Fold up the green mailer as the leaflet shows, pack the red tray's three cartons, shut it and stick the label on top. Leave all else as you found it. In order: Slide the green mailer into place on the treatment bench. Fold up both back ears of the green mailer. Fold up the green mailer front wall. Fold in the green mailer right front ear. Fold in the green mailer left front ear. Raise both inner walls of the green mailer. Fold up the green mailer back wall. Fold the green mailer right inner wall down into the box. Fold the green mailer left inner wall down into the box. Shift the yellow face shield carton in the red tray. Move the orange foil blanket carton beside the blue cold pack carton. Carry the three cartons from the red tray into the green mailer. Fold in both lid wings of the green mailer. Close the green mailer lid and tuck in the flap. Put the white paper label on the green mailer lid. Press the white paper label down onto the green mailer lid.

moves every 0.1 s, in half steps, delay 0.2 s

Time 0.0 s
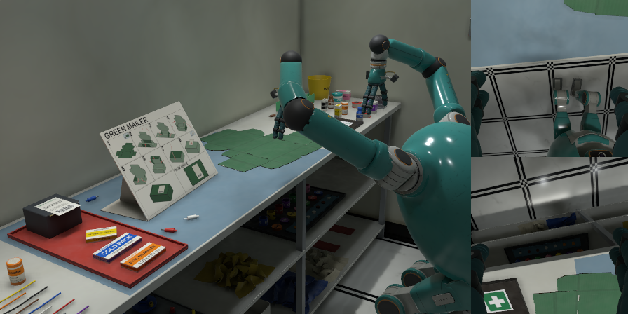C519 R630625731500600500431500427126t500425646i512574647m488574647e694596757 L542628676500600499568501573126t500575645i512426647m488426647e540595606

hold
R500496500 L500496500
R500490500e492502506 L500488498e495502505
R500480498e487498509 L502478499e490500506
R500470498e488490507 L500470500e492490506
R502462500e488482505 L500464500e496482507
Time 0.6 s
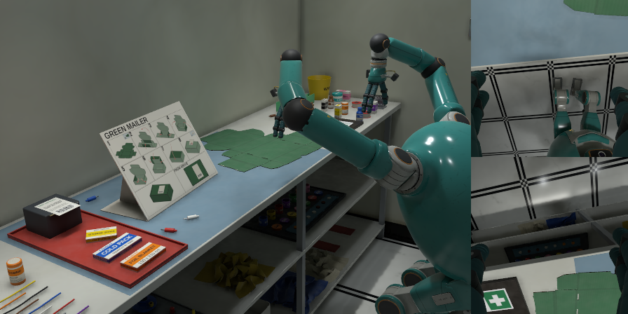C519 R630623730500600500431500427126t500425646i512574647m488574647e693596758 L542626675500600499568501573126t500575645i512426647m488426647e540595606

R502454500502500500500e489476503 L500454500e498476508
R500448500e490466500 L500446500e500472510
R500450500e497458495 L500450500502500500500e500470508
R500456500e501458494 L500458500e501468502
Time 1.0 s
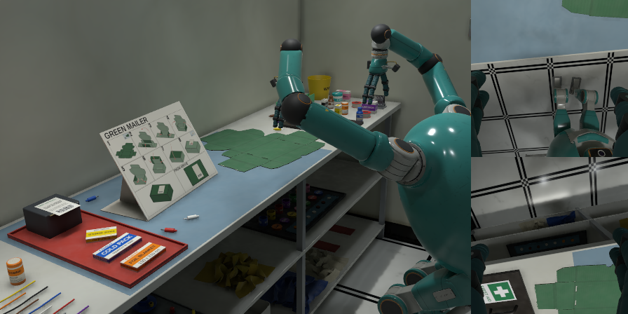C519 R630614730499600500431500427126t500425646i512574647m488574647e690592759 L542617676500600500569500573126t500575645i512426647m488426647e539591608

R500460500e503460495 L500460498e503466503
R500458500e503460495 L500458500e503466505
R500456500e503456495 L500456500e505460503
R500456498e503456495 L500456500500500502500e506456499
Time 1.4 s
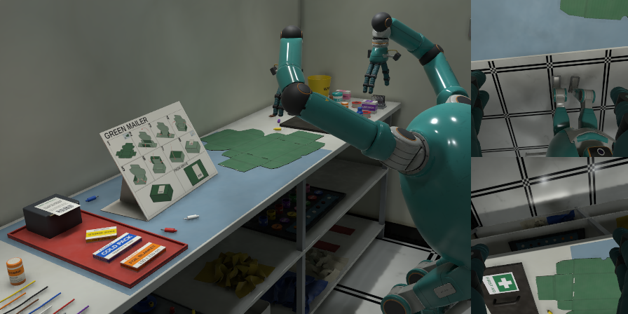C519 R630604730500600500431500427126t500425646i512574647m488574647e690583757 L542607675500600500568500573126t500575645i512426647m488426647e539584609

R500456498e503456495 L500454500e508454500
R500454500e506456493 L502454500e509454498
R500458500e505458495 L502458499e507458498
R500458500501500502500e505458495 L500458498e507458498
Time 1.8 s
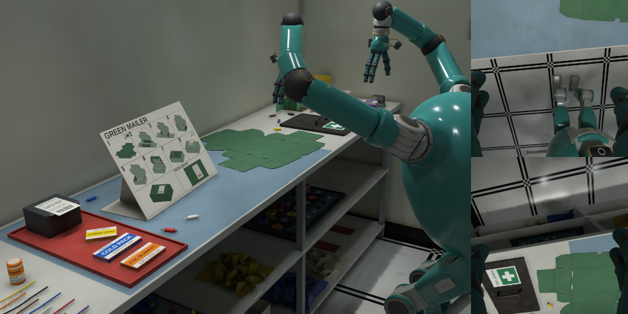C519 R630594730499600500431500427126t500425646i512574647m488574647e690573756 L542596675499600500568501573126t500575645i512426647m488426647e541575610

R502452499e506452491 L500450500e511452498
R502450499e504452491 L500452500e511452498
R500456498e504456493 L500456498502500500500e509458498
R500460500e504458493 L500460500e509460496
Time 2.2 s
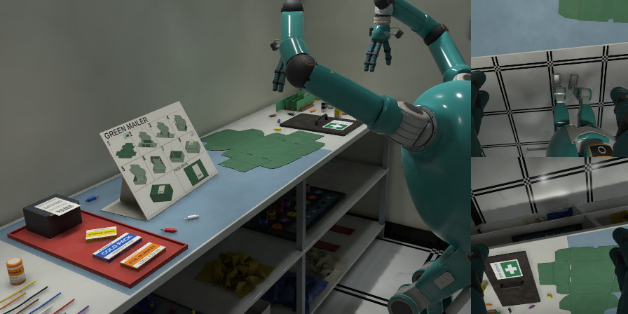C519 R631583730499600501431500427126t500425646i512574647m488574647e692563754 L542586675499600500568501573126t500575645i512426647m488426647e543564609

R500456500e505456489 L502456500e513454499
R500456498e505456487 L502456500e515454499
R500460498e505458487 L500460498e516458500
R500466500e507464487 L500466500e516464500
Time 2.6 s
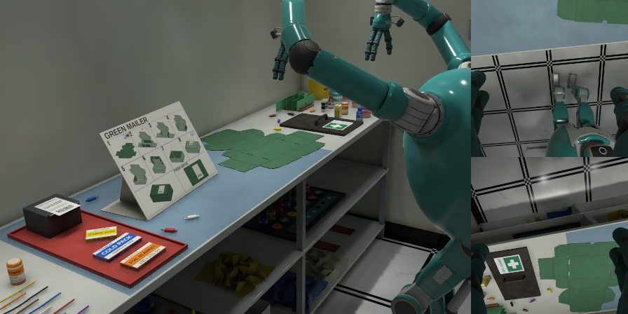C519 R631574730498600501431500427126t500425646i512574647m488574647e693553752 L543576675499600501569500573126t500575645i512426647m488426647e545555609

R500470502e505468487 L500470502e518468502
R499476504e506472485 L498478501498500500500e520468501
R497482503498500500500e508472483 L497484503e523470499
R495498503e500486490 L495502505499500498500e513490505
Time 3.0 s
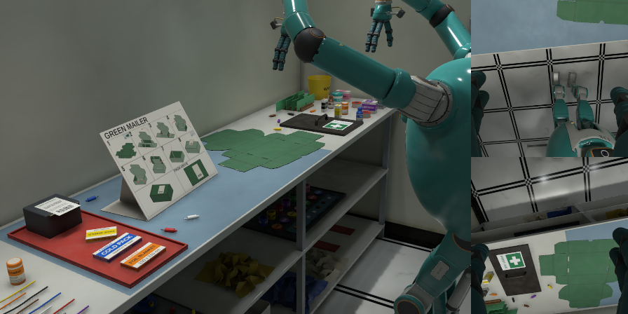C519 R631566730499600501431500427126t500425646i512574647m488574647e694545750 L543569675499600501569500573126t500575645i512426647m488426647e548547609

R495506505499500498500 L495508505499500498500
R495504503
hold
L503490497
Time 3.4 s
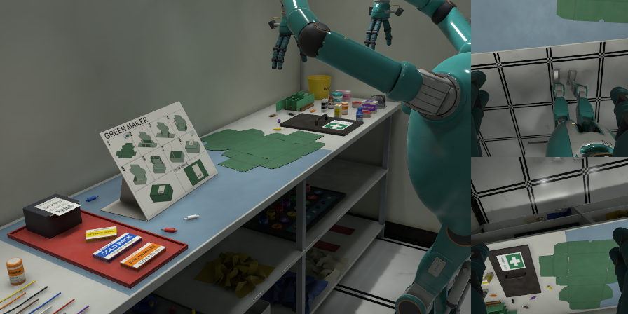C519 R630567731501600499431500427126t500425646i512574647m488574647e694542747 L542570676500600499569500573126t500575645i512426647m488426647e552543610

hold
hold
hold
hold
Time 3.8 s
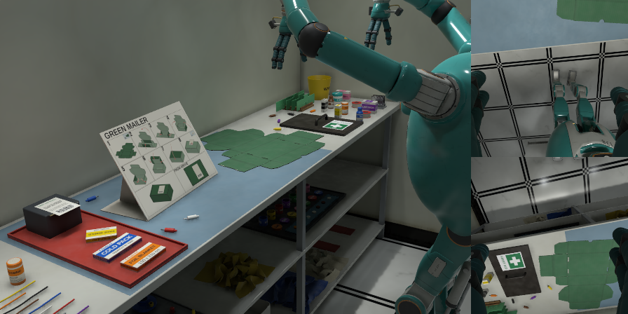C519 R630566730500600500431500427126t500425646i512574647m488574647e694542748 L542569676500600499569501573126t500575645i512426647m488426647e551543610

hold
hold
hold
hold
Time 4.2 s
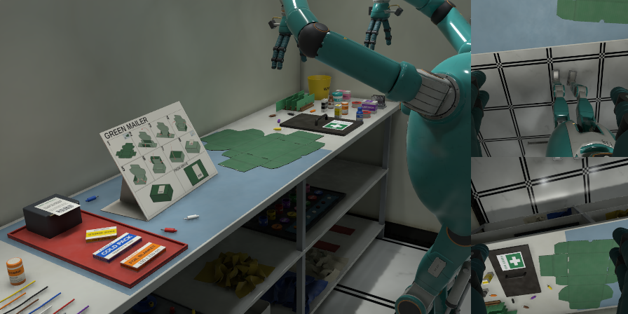C519 R630566731500600500431500427126t500425646i512574647m488574647e694542748 L542569676500600499569501573126t500575645i512426647m488426647e551543610

hold
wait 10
B502499502
B511496509
L500500502 B526491521
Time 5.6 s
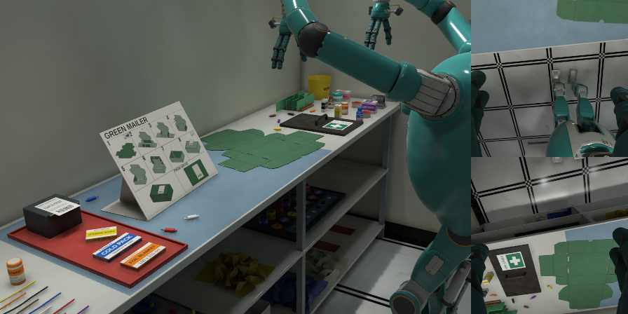C519 R630566731500600500431500427126t500425646i512574647m488574647e694542747 L542569676500600499569501573126t500575645i512426647m488426647e551543610

B540486532
B546484537
B544485535
B536488528
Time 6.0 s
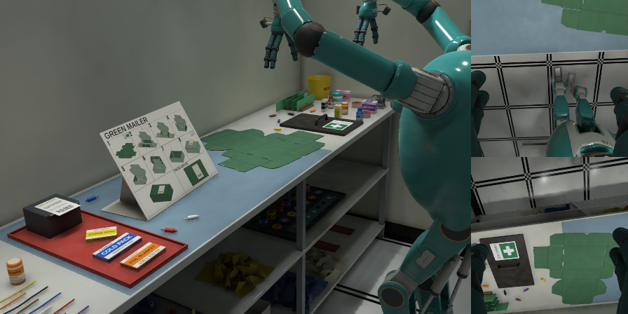C519 R617566739500600500437500422126t500425646i512574647m488574647e682542758 L533569678500600500563500578126t500575645i512426647m488426647e548543612

B521492517
hold
hold
hold
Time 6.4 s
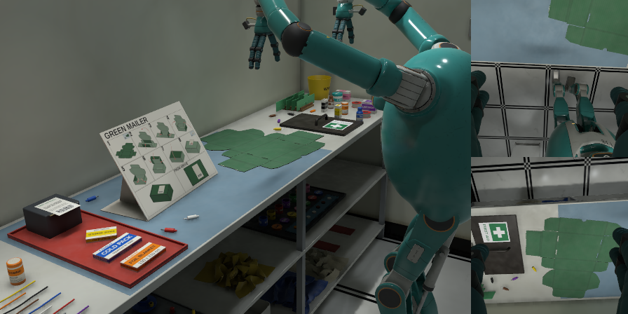C519 R601566748500600500443500418126t500425646i512574647m488574647e663542773 L521569681500600499557500582126t500575645i512426647m488426647e542543617

hold
hold
hold
hold
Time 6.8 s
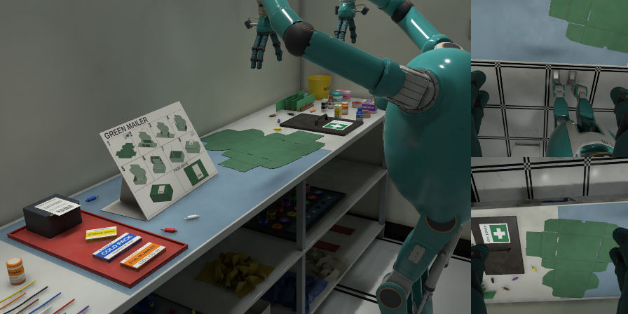C519 R602566747500600500442500418126t500425646i512574647m488574647e664542773 L523569680500600499558500582126t500575645i512426647m488426647e542543616

hold
hold
hold
Rt500507500i500493500m500493500 L500532535503504505500t500492500i500508500m500508500e502498507
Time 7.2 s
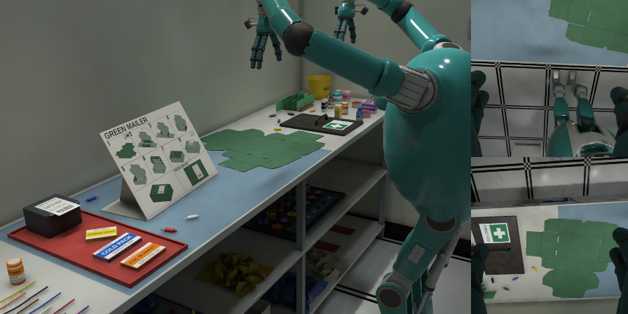C519 R602565747500600500443500418126t500425646i512574647m488574647e663542773 L523569680500600499558501582126t500575645i512426647m488426647e542543617

Rt500512500i500488500m500488500 L502564568508508510500t500488500i500512500m500512500e504496517
Rt500511500i500489500m500489500 L503580579510508511500t500489500i500511500m500511500e500510527
Rt500509499i500490499m500490499 L500580576510508509500t500491500i500511500m500511500e494524532
Rt500507500i500489500m500489500 L495582571508508508500t500493500i500511500m500511500
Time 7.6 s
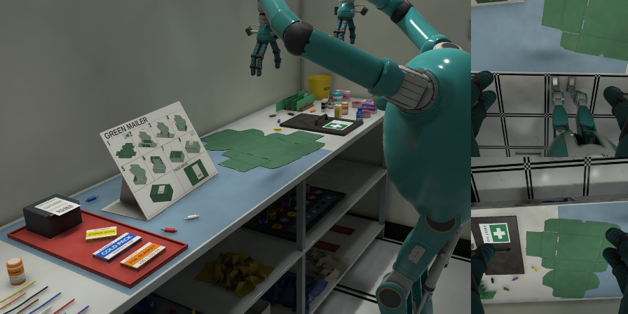C519 R602566747500600500442500418112t500434646i512564647m488564647e663542773 L523578690495600503561501580113t500566646i512436647m488436647e542543619

Rt500506500i500489500m500489500 L494586566508508508500t500494500i500511500m500511500
Rt500506500i500488500m500488500 L493582562508506508500t500494500i500511500m500511500
Rt500507500i500496500m500496500 L490584559506504508500t500494500i500504500m500504500
Rt500507500i500496500m500496500 L487586554505504505500t500493500i500504500m500504500
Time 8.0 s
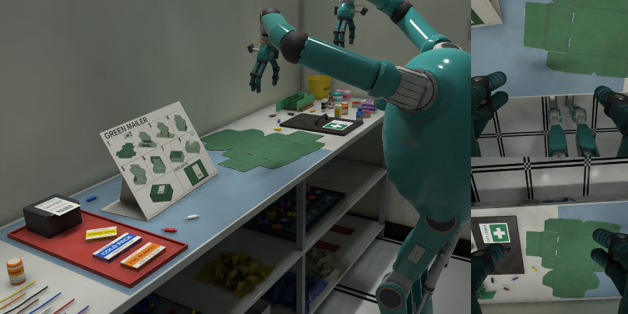C519 R602566747500600500443500418091t500443646i512551647m488551647e663542773 L522596705489599509565500576091t500557646i512449647m488449647e541550626

Rt500508500 L484588550505504503500t500492500i500503500m500503500
Rt500503500i500493500m500493500 L479590544505504503500t500497500i500506500m500506500
Rt500499500i500498500m500498500 L475590541t500501500i500502500m500502500
Rt500501500i500498500m500498500 L474590537501500502500t500498500
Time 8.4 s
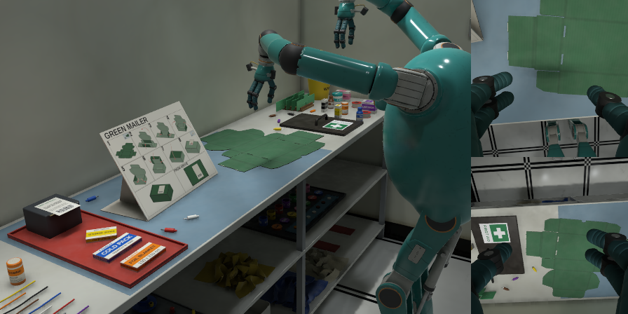C519 R602566747500600500442500418077t500452646i512546647m488546647e663542773 L518616717486598513568500574077t500548646i512454647m488454647e540560635

Rt500513499i500491499m500491499 L473592533501500502500t500490499i500507499m500507499
Rt500503500i500502500m500502500 L470594530t500497500i500499500m500499500
L471590526i500498500m500498500
L484556515t500503500
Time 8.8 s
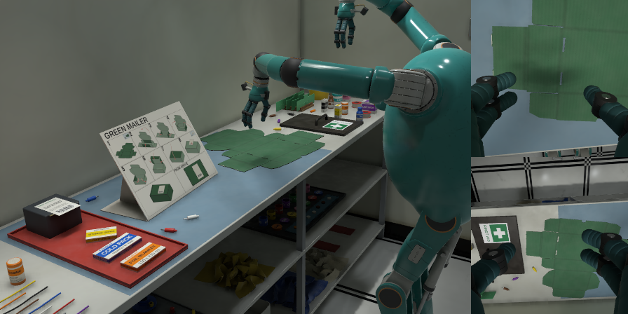C519 R602566747500600500442500418064t500458646i512540646m488540646e663542773 L513636725485598514568500573068t500544646i512459646m488459646e542571644

Ri500502500m500502500
L500498500
hold
hold
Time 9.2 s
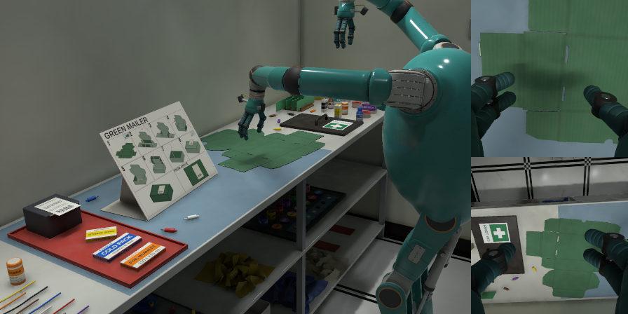C519 R602565747500600500443500418073t500454646i512545647m488545647e663542773 L510645727485598514568500573073t500546646i512456647m488456647e545579650

R498502501
R493504502501500502500 L500500500
R488508507503500505500
R481512512505500505500
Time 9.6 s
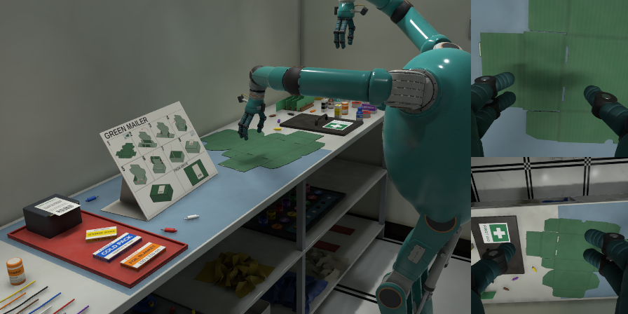C519 R602566748500600500442500418073t500454646i512545647m488545647e663542773 L510645727485598514568500573073t500546646i512456647m488456647e545579650

R476518515506500508500
R469522519506500510500
R463526524510500511500
R456528528511498513500
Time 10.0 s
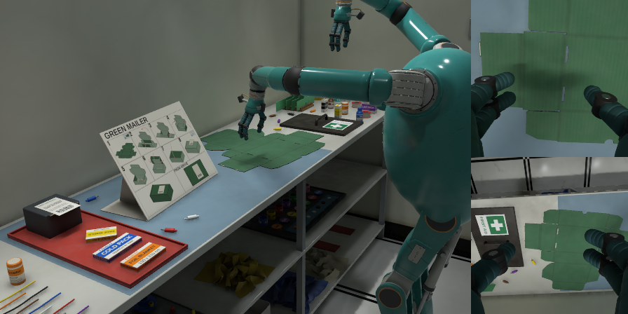C519 R597569750495600504442500418073t500454646i512545647m488545647e662543774 L510645727485598514568500573073t500546646i512456647m488456647e545579650

R451532533513496515500
R447534539517496516500e497514505
R446536542520496517500e497516505
R442536545522492520500e495518505
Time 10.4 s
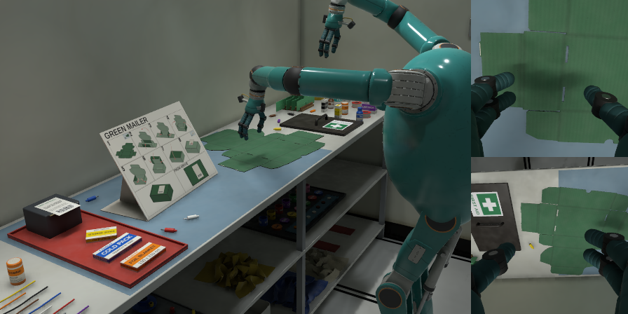C519 R587576757485598512444502417073t500454646i512545647m488545647e661547775 L510645727485598514568500573073t500546646i512456647m488456647e545579650

R439536549524490520500
R438538553528486519500
R436538552532484520500
R434534550534480521500
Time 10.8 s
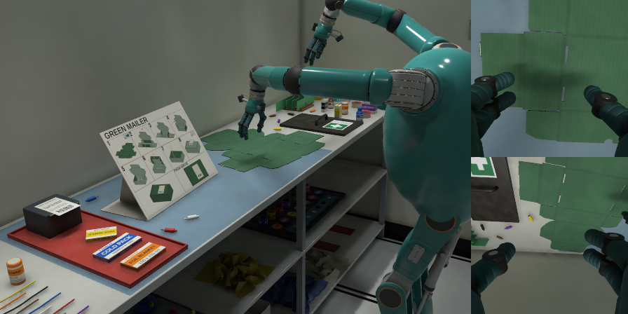C519 R574583768470591527449509415073t500454646i512545647m488545647e659551776 L510645727485598514568500573073t500546646i512456647m488456647e545579650

R435530546536476519500
R436530542541472518500
R436528536543470517500
R436528526546466515500e492544508
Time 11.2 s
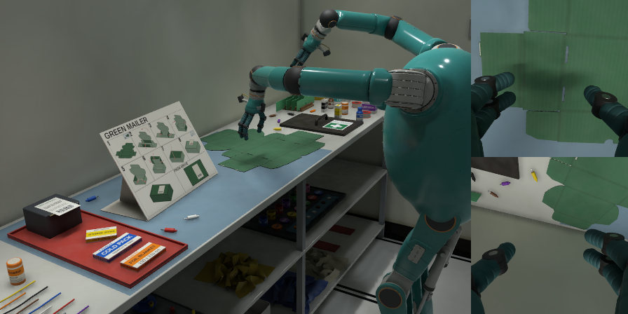C519 R559591779452576543461525412073t500454646i512545647m488545647e657557777 L510645727485598514568500573073t500546646i512456647m488456647e545579650

R439528514550462514500e494546509
R442528502553458511500e498544508
R446528487553454509500e499542506
R452534470554452507500e501544504
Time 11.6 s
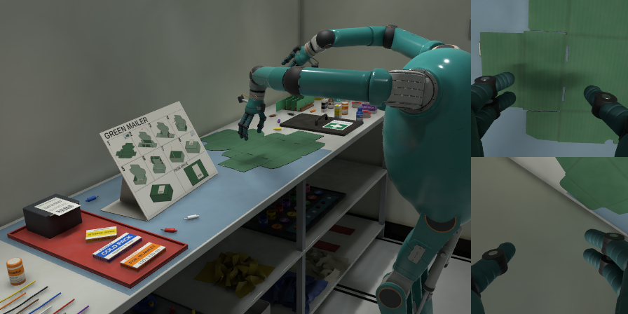C519 R545597784432553550481553418073t500454646i512545647m488545647e655566779 L510646727485598514568500573073t500546646i512456647m488456647e545579650

R459542455554448505500e501548504
R467544441554446505500
R475554426555444503500
R484556414557442504500
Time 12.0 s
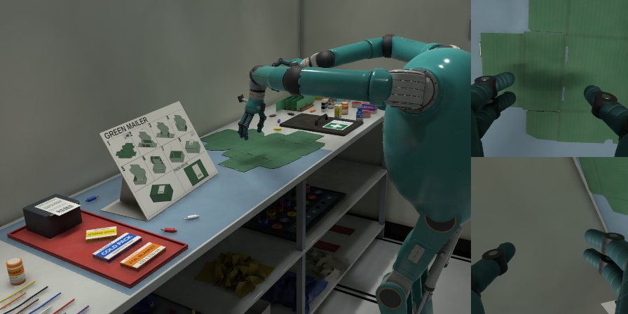C519 R534604775413531538505582443073t500454646i512545647m488545647e655575780 L510645727485598514568500573073t500546646i512456647m488456647e545579650

R492556407555440503500
R500552407553438503500
R504544417551436500500e502508500
R508540432546438497500e498488500
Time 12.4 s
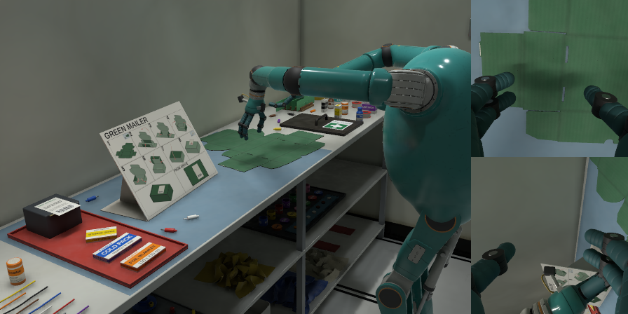C519 R531616755402520506519597487073t500454646i512545647m488545647e655584780 L510645727485598514568500573073t500546646i512456647m488456647e545579650

R514538452539444491500e496480499
R518540469537452484500
R521542482534458477500
R523542491531462473500e488480497
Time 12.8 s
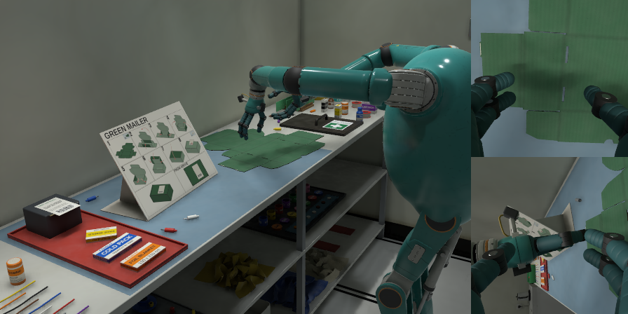C519 R534626741409528471520594528073t500454646i512545647m488545647e655584780 L510645727485598514568500573073t500546646i512456647m488456647e545579650

R524542502528468470500e487488495
R524544512527476467500e485490494
R525536523527482467500e483488494
R526540535527488465500e483490494
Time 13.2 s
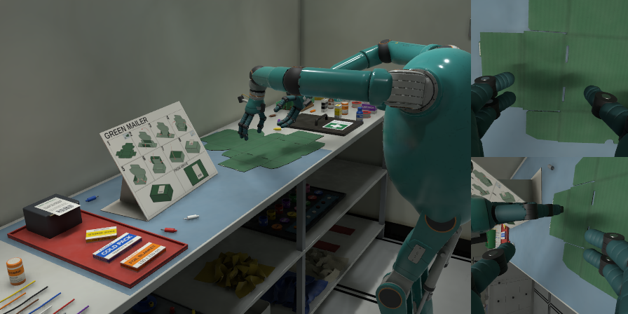C519 R540636740427554458527579555073t500454646i512545647m488545647e653580779 L510645727485598514568500573073t500546646i512456647m488456647e545579650

R524532545527492465500e483490492
R526526552527498465500e483490492
R527522558528502468500e485492492
R526518562528506470500e487492493
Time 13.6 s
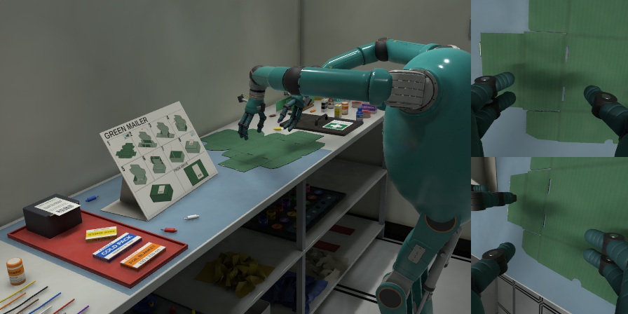C519 R546644749447578466539558571073t500454646i512545647m488545647e649578778 L510645727485598514568500573073t500546646i512456647m488456647e545579650

R526512562527508474500e487492495
R527506560525510475500e489492495
R525502558524512477500e489494495
R522496555523512481500e489494493
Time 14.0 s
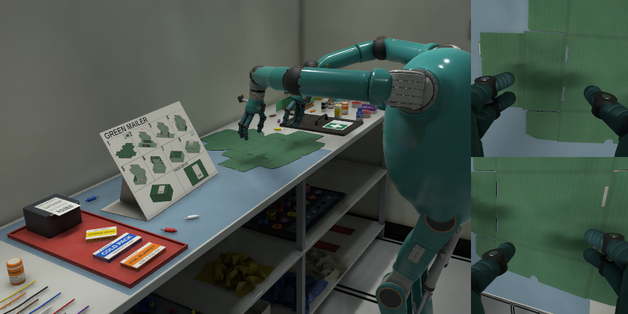C519 R553648763464592486553532579073t500454646i512545647m488545647e647576776 L510646727485598514568500573073t500546646i512456647m488456647e545579650

R521496548521512482500e491496494
R519492542516512485500e493494496
R516494535513510489500e493496496
R511494530513508491500e495498497
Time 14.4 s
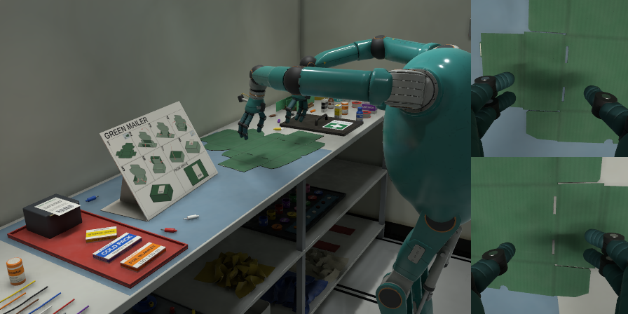C519 R558647775477597504563511577073t500454646i512545647m488545647e645575775 L510645727485598514568500573073t500546646i512456647m488456647e545579650

R509492523510506492500e495498497
R509500515505504495500
R502496507502502499500
R501498502
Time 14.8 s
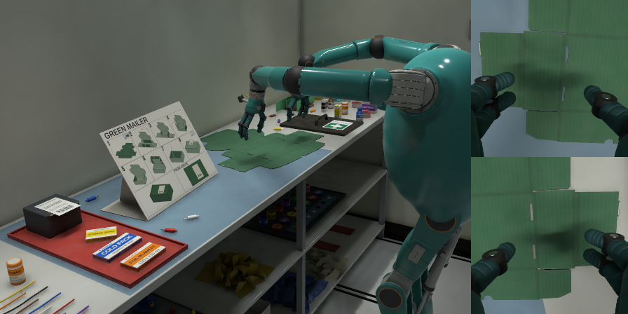C519 R561646781484598513568501574073t500454646i512545647m488545647e644575775 L510646727485598514568500573073t500546646i512456647m488456647e545579650

hold
hold
hold
R498558501502502499500 L490558500
R497612503 L482612500
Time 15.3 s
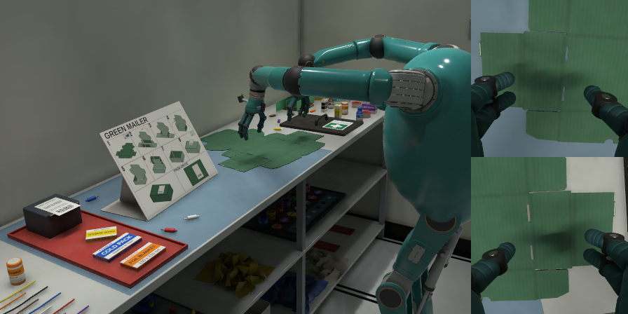C519 R561645782485598514568500573073t500454646i512545647m488545647e644575775 L510645727485598514568500573073t500546646i512456647m488456647e545579650

R499614504 L484616498
R497572505 L489574502
R500544500 L498544500
R503532497 L502532499
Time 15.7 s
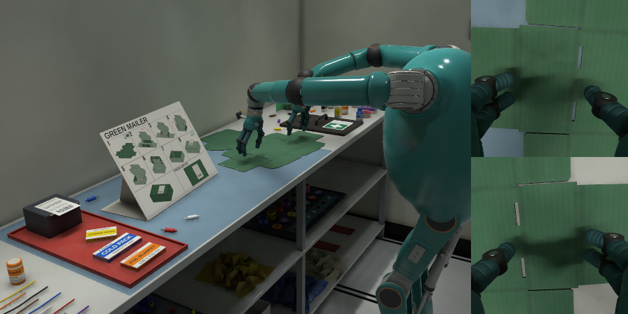C519 R561663782486598514569499573073t500454646i512545647m488545647e641584773 L507663727485598514569500573073t500546646i512456647m488456647e548590653

R500518500 L500520500
R500518500 Lm500499501
Lm500498501
hold
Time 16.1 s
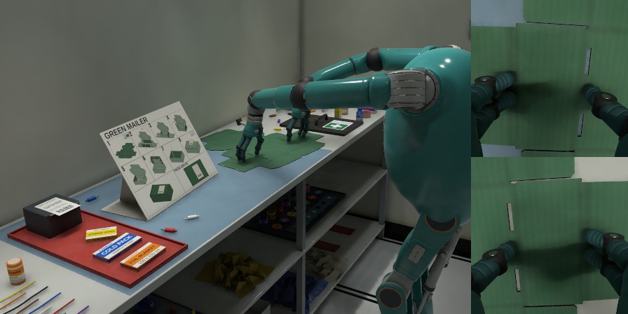C519 R561668783485598516569499573073t500454646i512545647m488545646e640587772 L507668727483598514569501573073t500546646i512456647m488456646e551594656

Lm500498502
Rm500499502
Lm500498503
R502512499 L501512496m500497503
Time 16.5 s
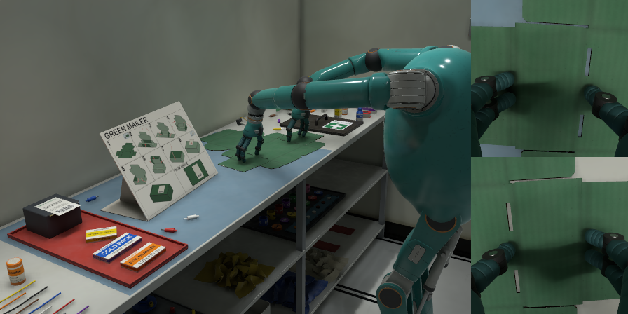C519 R561668783487598516569497573073t500454646i512545647m488545645e639587772 L507668727483598513569502572073t500546646i512456647m488456645e552594657

R503508495m500499503 L502508490
R509508480495498503500 L511508474503496497500
R515510463495496503500 L520508453503492497500
R518510453497494503500m500498502 L527508439503490497500
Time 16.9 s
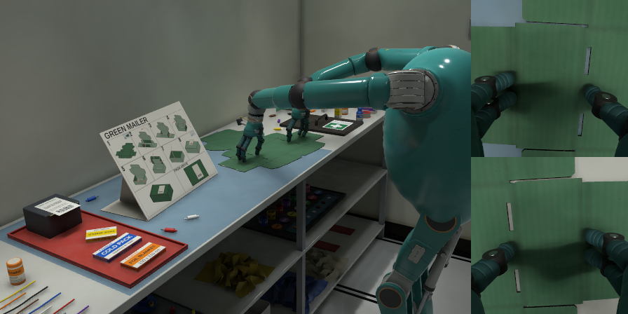C519 R561668782486598516568497573074t500454646i512545647m488546646e639587772 L507668727483598513569502572073t500546646i512456647m488456647e550593655

R518512451495494503500 L528508435503492497500m500494501
R519512449495494503500m500496501 L529510433501492496500
R519512449496494501500m500495501 L530510435501492496500m500492501
R519512449496494501500m500494501 L530510435501490496500
